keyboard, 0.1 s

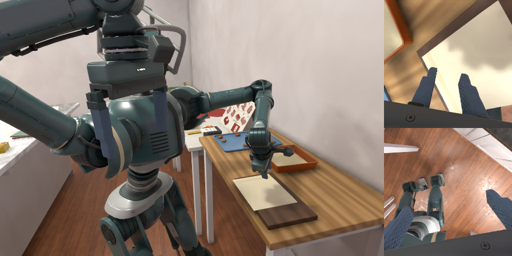R -96 131 346, 0 100 0, -53 0 -85, 110. L 262 456 752, 30 86 42, -50 51 -70, 34. Base. Camera 563, -2 33 94, 100 5 0

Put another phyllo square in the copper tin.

L> a13 r1 s19
